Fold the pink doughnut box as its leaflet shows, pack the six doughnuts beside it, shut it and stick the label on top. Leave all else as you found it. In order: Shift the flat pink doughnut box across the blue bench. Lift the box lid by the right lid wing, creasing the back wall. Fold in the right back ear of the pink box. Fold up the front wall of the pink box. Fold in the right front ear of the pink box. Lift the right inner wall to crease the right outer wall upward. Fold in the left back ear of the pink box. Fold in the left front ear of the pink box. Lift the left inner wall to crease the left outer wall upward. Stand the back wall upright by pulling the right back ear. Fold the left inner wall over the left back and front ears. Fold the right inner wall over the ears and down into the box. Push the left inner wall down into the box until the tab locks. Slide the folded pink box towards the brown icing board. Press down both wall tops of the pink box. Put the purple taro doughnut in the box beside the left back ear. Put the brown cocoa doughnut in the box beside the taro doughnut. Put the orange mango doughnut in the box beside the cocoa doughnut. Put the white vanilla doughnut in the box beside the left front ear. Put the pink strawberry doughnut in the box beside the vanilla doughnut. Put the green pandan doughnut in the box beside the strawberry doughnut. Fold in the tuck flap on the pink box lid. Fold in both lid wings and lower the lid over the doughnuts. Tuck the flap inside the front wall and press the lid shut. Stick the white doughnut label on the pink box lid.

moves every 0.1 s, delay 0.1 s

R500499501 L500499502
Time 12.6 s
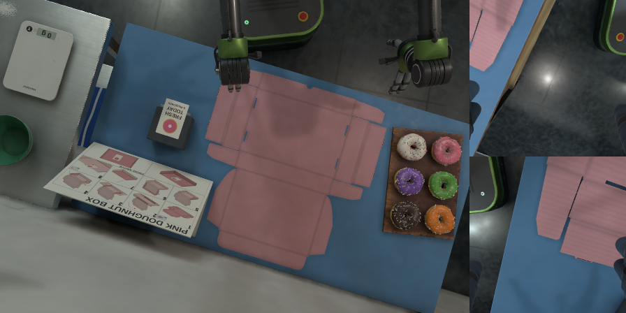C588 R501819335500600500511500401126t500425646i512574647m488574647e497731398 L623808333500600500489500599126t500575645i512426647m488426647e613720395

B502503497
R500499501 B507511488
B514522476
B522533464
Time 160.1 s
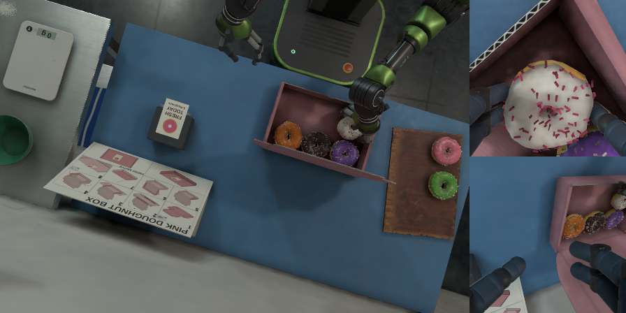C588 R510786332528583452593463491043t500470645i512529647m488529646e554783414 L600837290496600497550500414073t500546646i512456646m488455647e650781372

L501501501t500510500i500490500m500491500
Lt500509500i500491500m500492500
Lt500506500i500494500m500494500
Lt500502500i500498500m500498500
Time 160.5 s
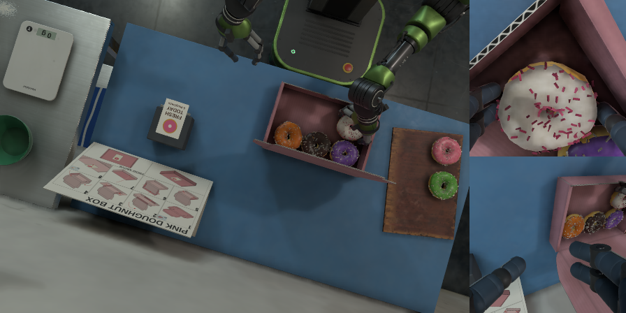C588 R510786332528583452593463491043t500470645i512529647m488530646e554783414 L600838290495600497550500413093t500556646i512446647m488446647e651781372

hold
L501496500
L501481500
L501463500
L503452500
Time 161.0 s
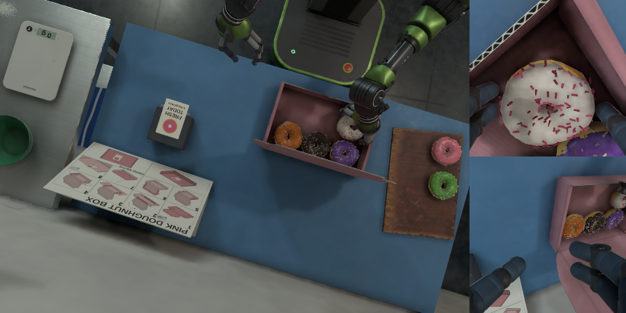C588 R510786332528583452593463491043t500470645i512529647m488529646e554783414 L600834290495600497550500414096t500557646i512444647m488444647e651781372

L509452499
L527464494
L548478490t500501500i500498500m500498500
L566491486501501500500
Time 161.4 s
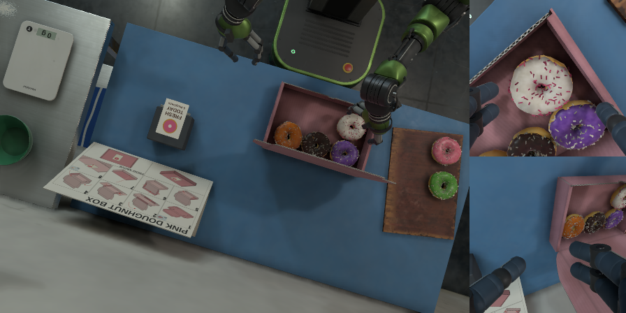C588 R510786332528583452593463491043t500470645i512529647m488529646e554783414 L605820288495600497550500413096t500557646i512444647m488444647e651781372

L576499484
L580503483500501500500
L581504483t500502500i500498500m500498500
L580504482499501499500
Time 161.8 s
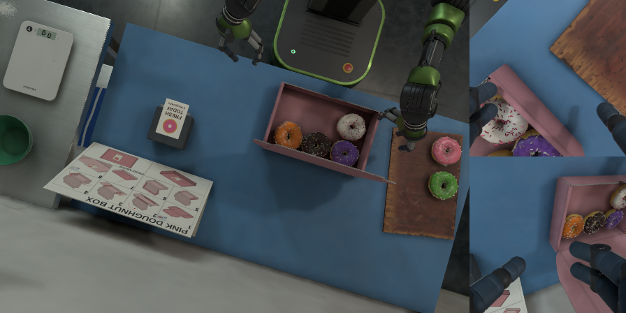C588 R510786332528583452593463491043t500470645i512529647m488529646e554783414 L630819283495600498549501413098t500558646i512443647m488443647e658782376

L580505482
L581505482499501499500
L581505483t500502500i500498500m500498500
L581504483
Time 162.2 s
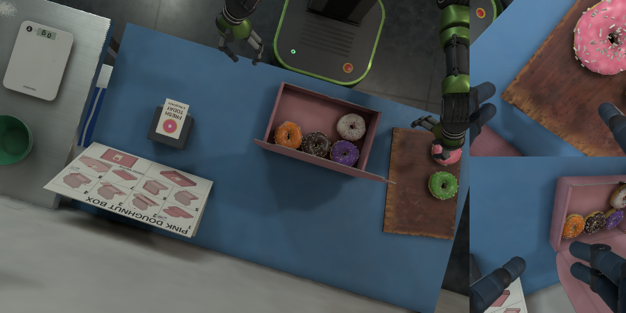C588 R510786332528583452593463491043t500470645i512529647m488529646e554783414 L654821278495600498548501412101t500560646i512441647m488441647e661782378

L577504483500501499500t500502500
L555502488
L529501494
hold
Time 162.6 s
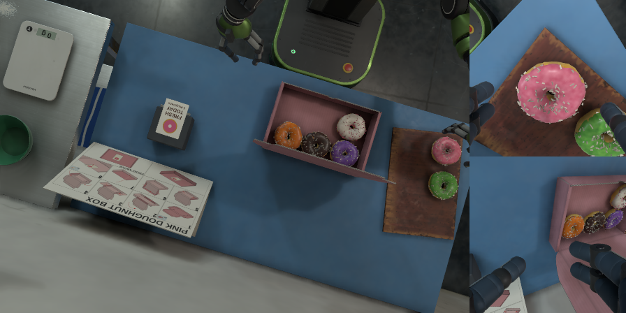C588 R511786332528583452593463491043t500470645i512529647m488529646e554783414 L680823273495600498547501412105t500562646i512440647m488440647e664782374

L501499501
L499499502499500500500
hold
hold
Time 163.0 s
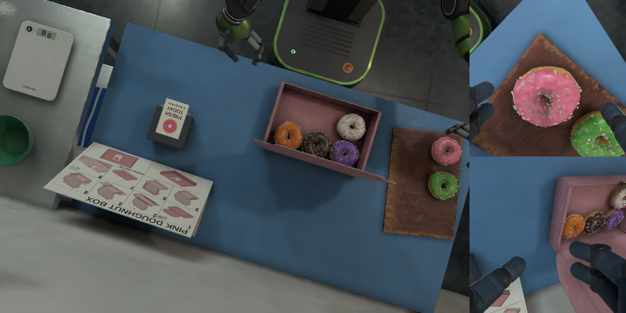C588 R510786332528583452593463491043t500470645i512529647m488529646e554783414 L682823272495600498547500412105t500562646i512440647m488440647e664782373

hold
L494511498
L489522495
L487528495
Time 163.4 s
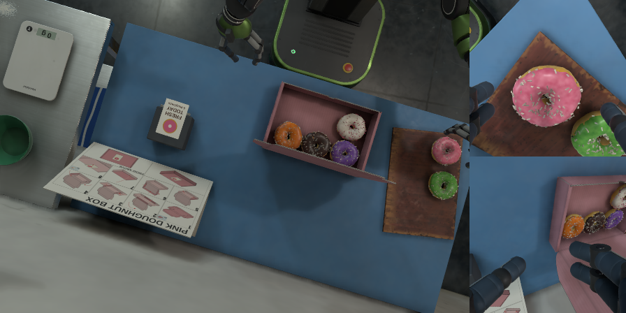C588 R511786332528583452593464491043t500470645i512529647m488529646e554783414 L681824272495600497547500412105t500562646i512440647m488440647e664782374

L490527496t500498500i500502500m500502500
L494524498i500501500m500501500
L498520500t500498500i500502500m500502500
L499513501t500498500m500501500
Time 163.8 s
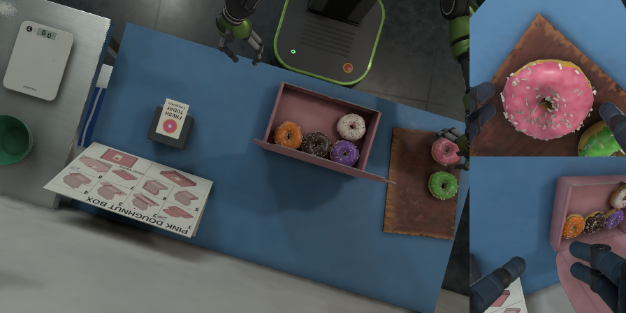C588 R510786332528583452593463491043t500470645i512529647m488529646e554783414 L678834270495600498547500412102t500560646i512441647m488441647e663782373

Li500502500
L500502501i500501500
Lt500498500i500502500m500501500
Lt500493500i500507500m500506500
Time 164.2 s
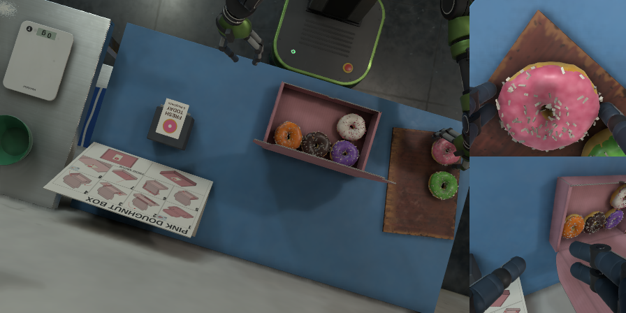C588 R510786332528583452593463491043t500470645i512529647m488529646e554783414 L677836270495600497547500412100t500559646i512442647m488441647e663782373

Lt500489500i500512500m500511500
Lt500489500i500512500m500511500
Lt500489500i500511500m500511500
Lt500495500i500505500m500504500
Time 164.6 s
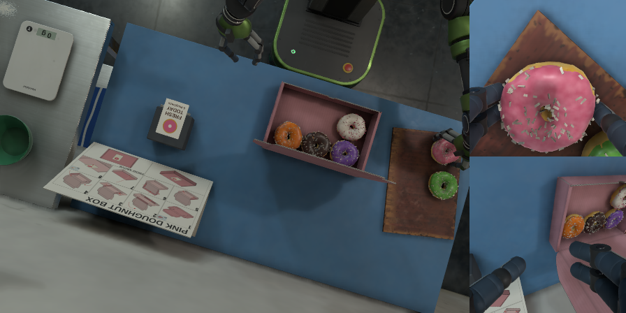C588 R510786332528583452593463491043t500470645i512529647m488529646e554783414 L678836270495600497547500412080t500549646i512453647m488451647e663782373

Lt500495500i500505500m500504500
Lt500496500m500504500
hold
Lm500504500
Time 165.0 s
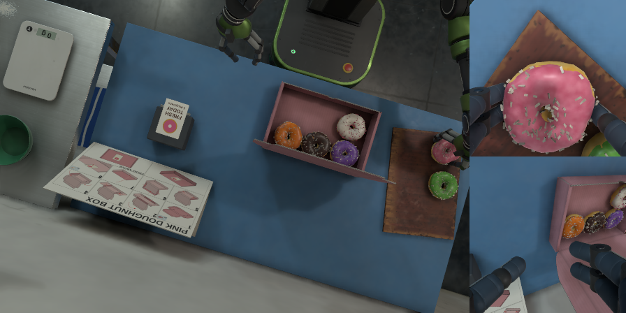C588 R510786332528583452593463491043t500470645i512529647m488529646e554783414 L678836270495600497547500412074t500546646i512455647m488454647e663782373

Lm500504500
hold
Lt500498500i500502500m500501500
hold
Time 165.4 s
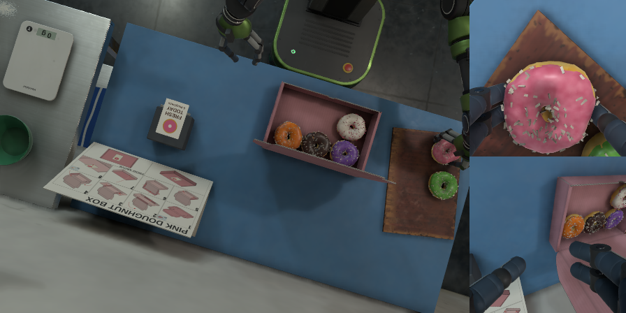C588 R510786332528583452593463491043t500470645i512529647m488529646e554783414 L678836270495600497547500412073t500546646i512456647m488455647e663782373

L500498501
L500493501
L500486501t500497500
L500475501
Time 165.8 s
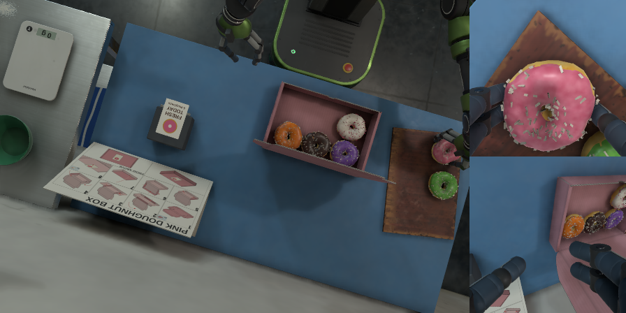C588 R510786332528583452593463491043t500470645i512529647m488529646e554783414 L678836270495600497547500412074t500546646i512455647m488454647e663782373

L500466501
L500459500
L500459501
L500470501
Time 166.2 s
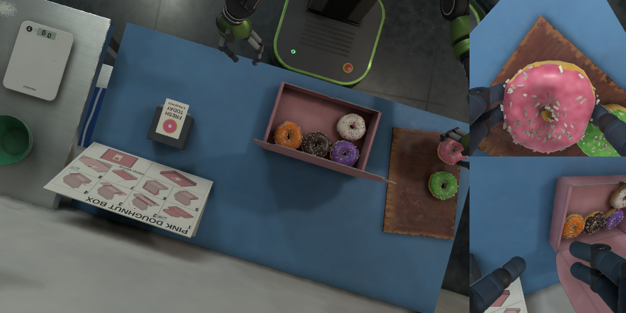C588 R510786332528583452593463491043t500470645i512529647m488529646e554783414 L677826270495600497547500412074t500546646i512455647m488454647e663782373

hold
hold
hold
hold
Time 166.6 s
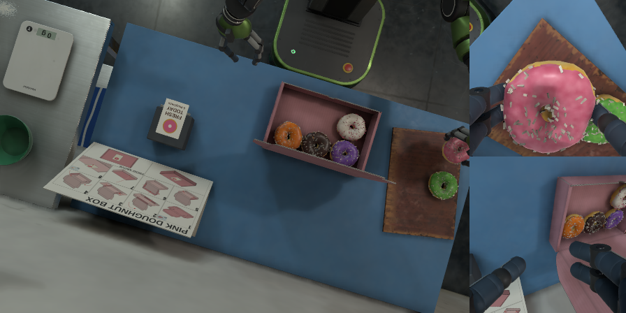C588 R510786332528583452593463491043t500470645i512529647m488529646e554783414 L677819270495600497547500412074t500546646i512455647m488454647e664782371

hold
hold
hold
hold
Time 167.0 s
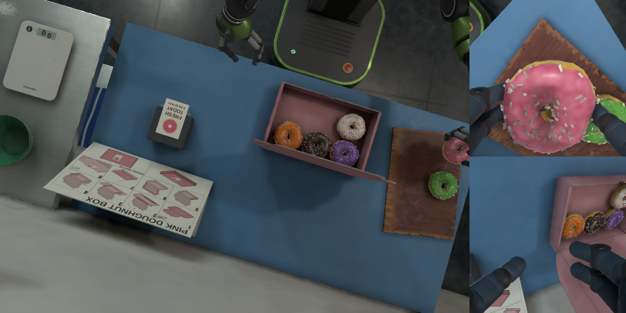C588 R510786332528583452593463491043t500470645i512529647m488529646e554783414 L677819270495600497547500412074t500546646i512455647m488454647e664782371

hold
hold
hold
L475498508500499500500
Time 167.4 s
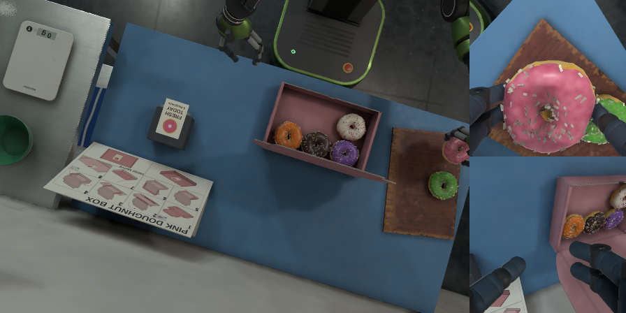C588 R510786332528583452593463491043t500470645i512529647m488529646e554783414 L677819270495600497547500412074t500546646i512455647m488454647e664782371

L449497515500498500500
L429497521500498500500
L424497523500497500500
L423497523
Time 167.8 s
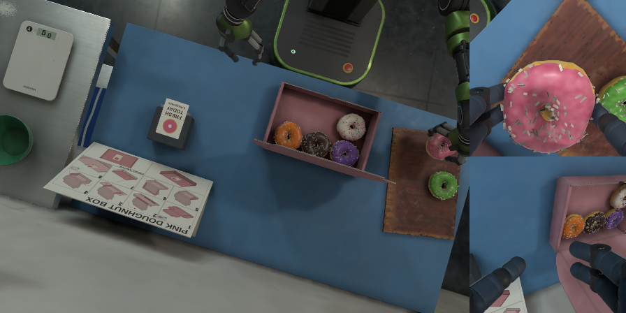C588 R511786332528583452593464490043t500470645i512529647m488529646e554783414 L661818274496600497549500413074t500546646i512455647m488454647e662782375

L423497523500497500500
L423497523
L423496522500497501500
L423497523501497501500
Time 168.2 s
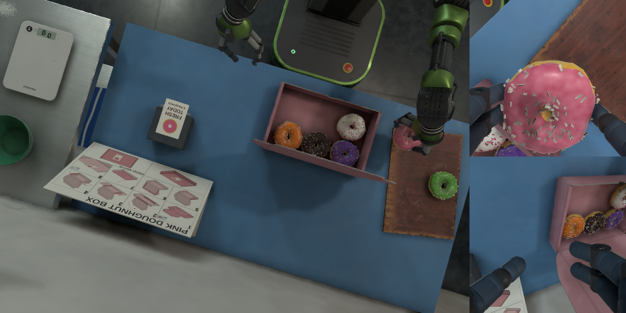C588 R510786332528583452593464490043t500470645i512529647m488530646e554783414 L638817280496600497551499414074t500546646i512455647m488454647e659782377

L423497523501497501500
L423497523
L423497523500498501500
L423497522500497501500
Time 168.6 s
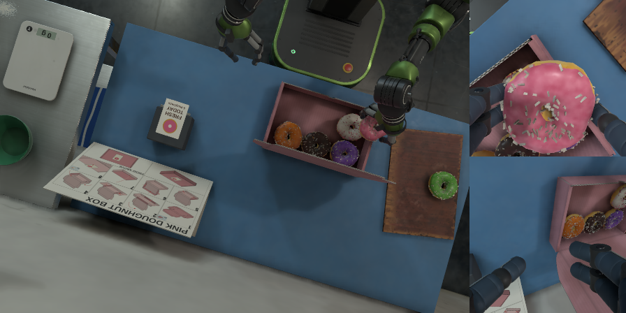C588 R510786332528583452593464490043t500470645i512529647m488530646e554783414 L608817288496600497554500416074t500546646i512455647m488454647e653781372

L426498522
L435504519500497501500
L448512516
L468525510
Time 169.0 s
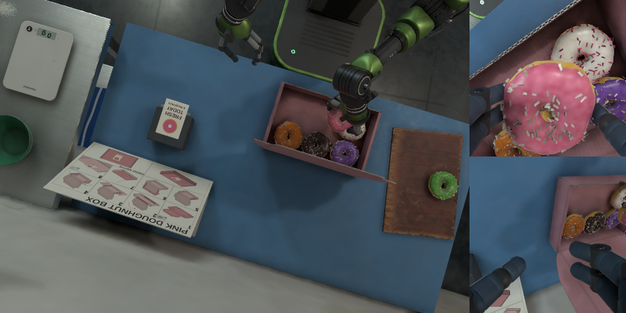C588 R510786332528583452593463490043t500470645i512529647m488529646e554783414 L584817295496600497557499418074t500546646i512455647m488454647e642778367

L485534505
L496541502
L500541501
L501535501
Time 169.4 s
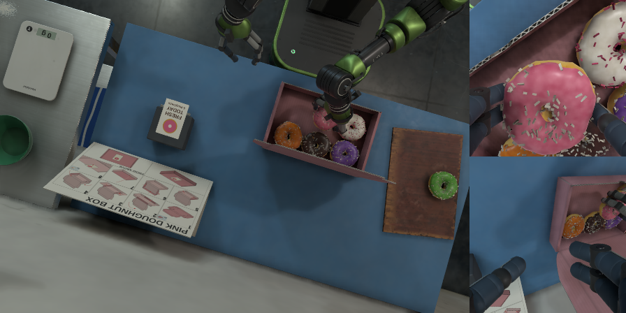C588 R510786332528583452593463491043t500470645i512529647m488529646e554783414 L577829296496600497558500418074t500546646i512455647m488454647e638777366

L501526501500500500500
L501515501t500501500i500499500m500499500
Lt500506500i500493500m500494500
Lt500510500i500490500m500491500
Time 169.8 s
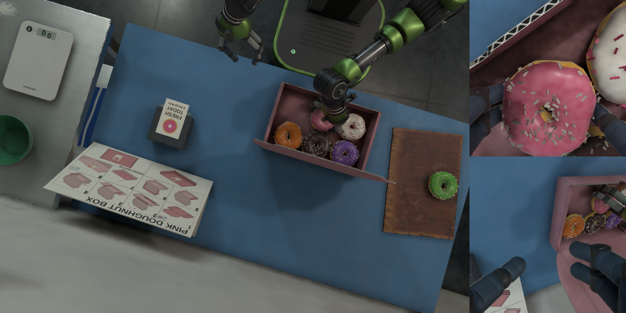C588 R510786332528583452593463491043t500470645i512529647m488530646e554783414 L577837297496600497558500418075t500547646i512455647m488454647e637777366

Lt500508500i500492500m500492500
Lt500506500i500494500
L501496500t500502500i500498500
L501480500
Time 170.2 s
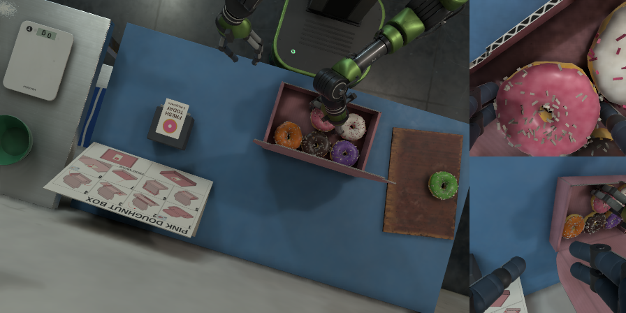C588 R510786332528583452593463491043t500470645i512529647m488529646e554783414 L577838297496600497558500418095t500557646i512445647m488445647e638777366

L502462500
L504451499
L510452496
L526464487500501500500
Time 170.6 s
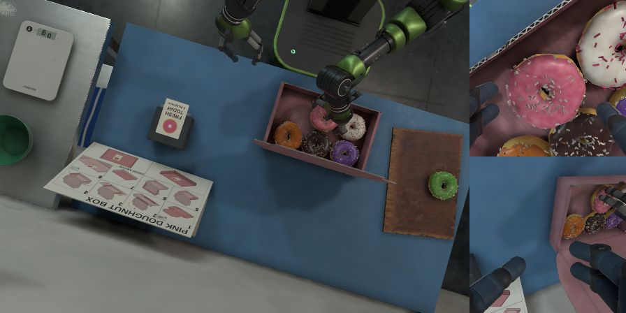C588 R510786332528583452593463491043t500470645i512529647m488529646e554783414 L578826296496600497557500418096t500557646i512444647m488444647e638777366

L545477477
L561491468500502500500
L570498464500503500500t500501500i500499500m500498500
L574502462
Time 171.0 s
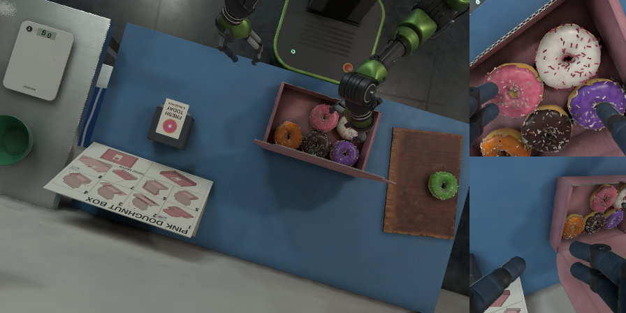C588 R510786332528583452593463491043t500470645i512529647m488529646e554783414 L593818288495600497556500417096t500557646i512444647m488444647e643779366

L574503461500503500500
L574503461
L574503461499503499500
L574503461
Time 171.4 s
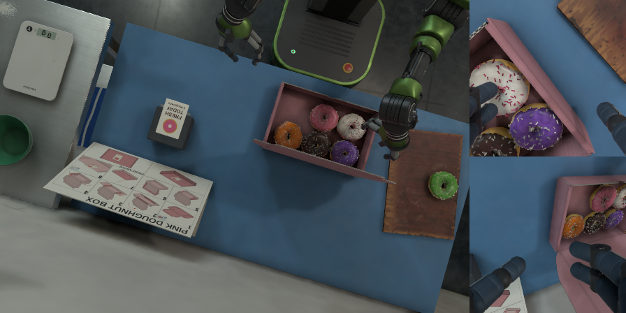C588 R510786332528583452593463491043t500470645i512529647m488529646e554783414 L615819277495600498554501416098t500558646i512443647m488443647e651780366

L574504461499502499500t500503500i500497500m500498500
L574503461499502500500
L574503461500503500500
L574503461499503500500
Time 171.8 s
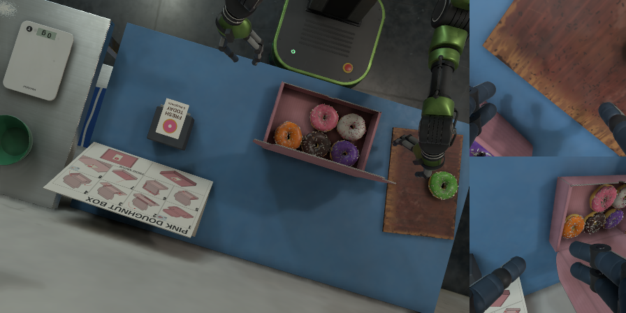C588 R510786332528583452593463491043t500470645i512529647m488529646e554783414 L640821264495600498551501414101t500560646i512441647m488441647e656780362

L574503461t500501500i500498500m500498500
L574503461499502499500
L570502463499502499500
L550501474m500499499
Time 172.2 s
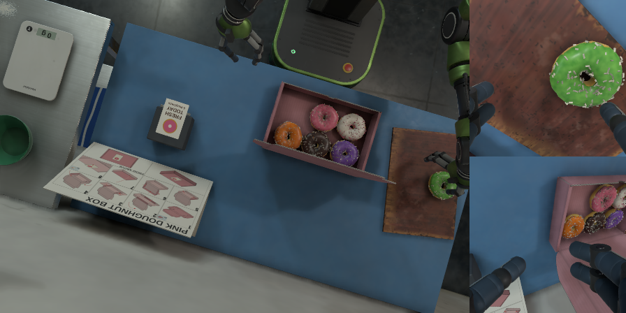C588 R510786332528583452593463491043t500470645i512529647m488529646e554783414 L668822249495600498548501412104t500561646i512439647m488440647e661777353

hold
L508499497
hold
hold
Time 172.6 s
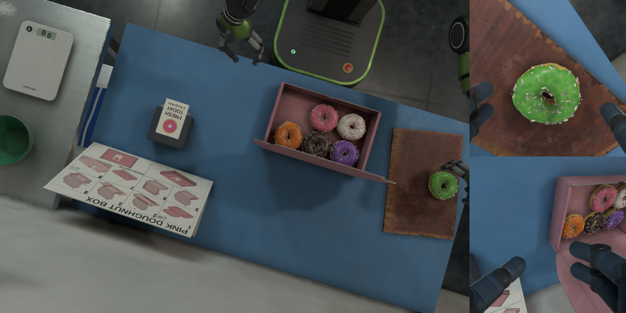C588 R511786332528583452593464491043t500470645i512529647m488529646e554783414 L678823244495600498547500412105t500561646i512439647m488439646e665774347

L499499501500500500500
L496508499
L491524495
L488536494t500499500m500502501
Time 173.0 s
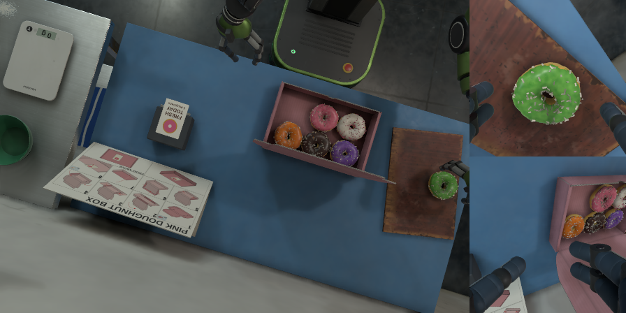C588 R511786332528583452593463491043t500470645i512529647m488529646e554783414 L677824244495600498547500412105t500561646i512439647m488439646e665774347

L491537495t500498500m500503501
L495527498t500500499m500501500
Lt500499500i500501500m500502500
L500505501i500502500
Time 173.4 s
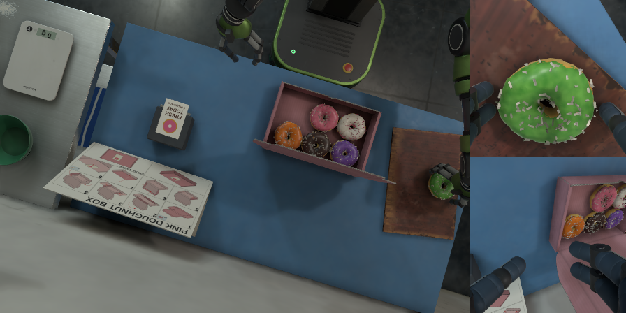C588 R510786332528583452593463490043t500470645i512529647m488529646e554783414 L674835242495600498547500412103t500560645i512439647m488441647e664773345

Lt500497501i500501500
Lt500497500
Lt500493500i500506500m500507500
Lt500490500i500511500m500511500
Lt500489500i500510500m500511500
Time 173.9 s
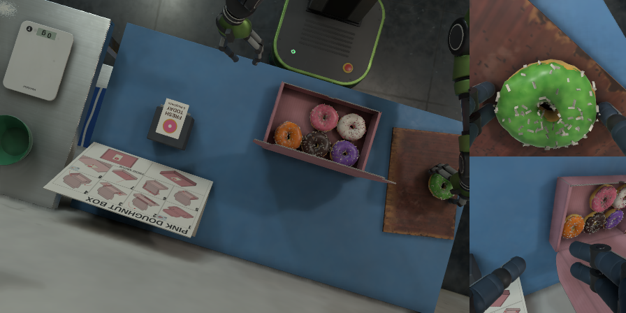C588 R511786332528583452593463491043t500470645i512529647m488529646e554783414 L674836242495600498547500412096t500556646i512442647m488443647e664773345

Lt500489500i500511500m500511500
Lt500496500i500510500m500504500
Lt500496500i500504500m500504500
Lt500496500i500504500m500505500
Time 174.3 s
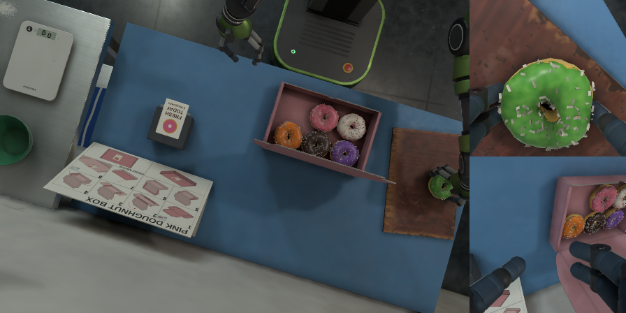C588 R511786332528583452593463491043t500470645i512529647m488529646e554783414 L674836242495600498547500412075t500546646i512454647m488454647e664773345

Li500504500
hold
Lt500498500i500501500m500501500
Lm500501500
L500496501
L500491501
L500481501
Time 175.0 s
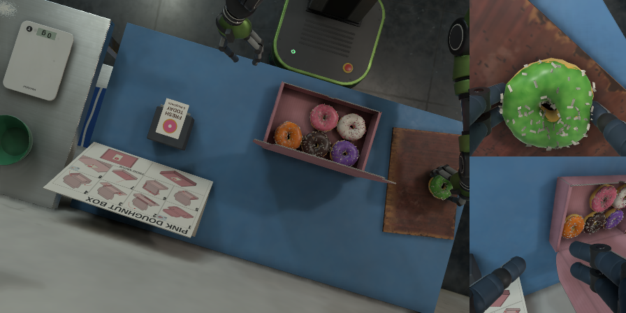C588 R511786332528583452593463491043t500470645i512529647m488529646e554783414 L674836242495600498547500412074t500545646i512455647m488455647e664773345

L500470501
L500461501
L500457501
L500463501
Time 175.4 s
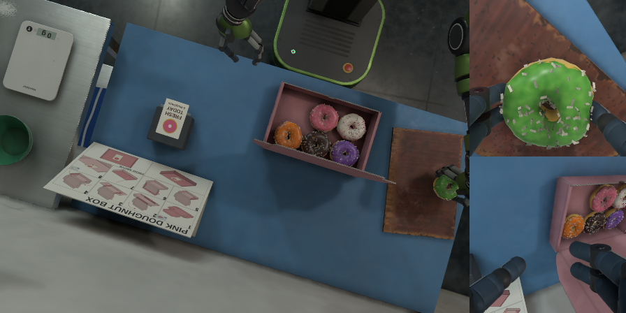C588 R511786332528583452593464491043t500470645i512529647m488530646e554783414 L674826242495600497547500412074t500545646i512455647m488455647e664774345

L500477501
hold
hold
hold
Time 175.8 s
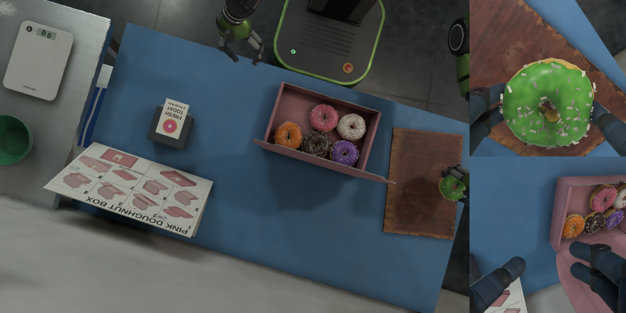C588 R510786332528583452593463491043t500470645i512529647m488529646e554783414 L674819242495600497547500412074t500545646i512455647m488455647e664773345

hold
hold
hold
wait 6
L476497513
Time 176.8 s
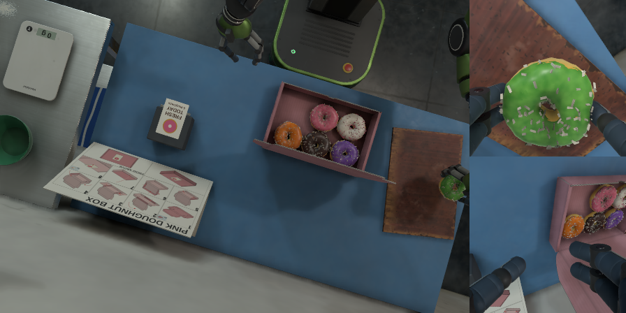C588 R511786332528583452593463491043t500470645i512529647m488529646e554783414 L674819242495600498547500412074t500545646i512455647m488455647e664773345

L452495525500499500500
L432494536
L427493539500498500500
L426494539500498500500
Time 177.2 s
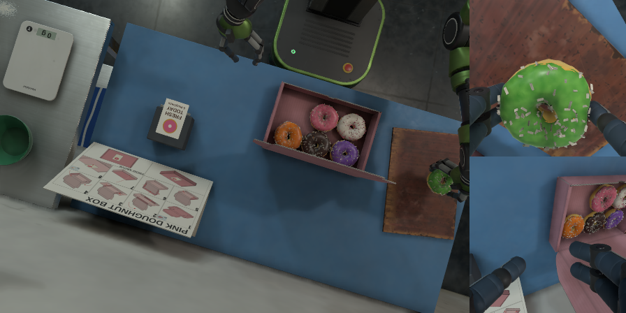C588 R511786332528583452593464490043t500470645i512529647m488529646e554783414 L662818248495600497548500412074t500545646i512455647m488455647e660776350

L427495538
L428496539
L429497540
L429498540
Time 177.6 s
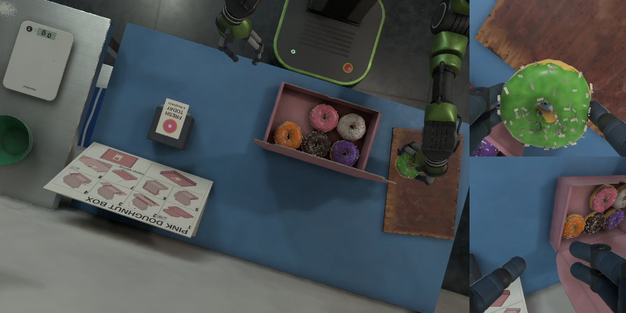C588 R510786333528583452593463490043t500470645i512529647m488529646e554783414 L640816259496600497550499413074t500545646i512455647m488455647e654778358

L429499541
L429499540
L429499540
L429499539
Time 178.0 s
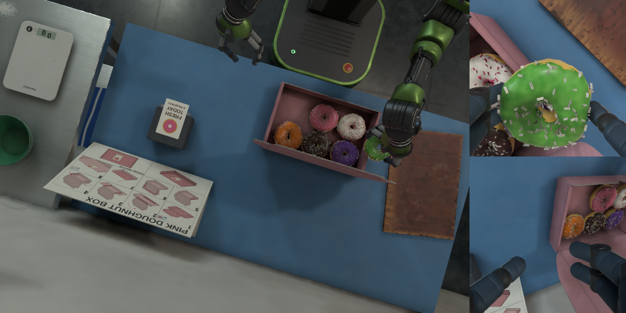C588 R510786332528583452593463490043t500470645i512529647m488529646e554783414 L612816273496600497550499413074t500545646i512455647m488455647e649779363

L429499540
L429499540
L429498540
L429499540
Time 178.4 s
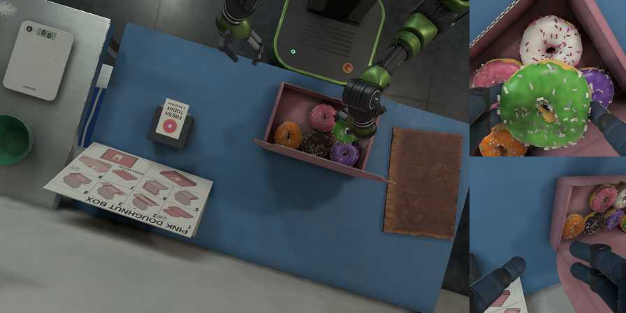C588 R510786332528583452593463490043t500470645i512529647m488530646e554783414 L588816286496600497550499413074t500545646i512455647m488455647e641777364

L430500539
L438505535
L449512529500499501500
L468524519
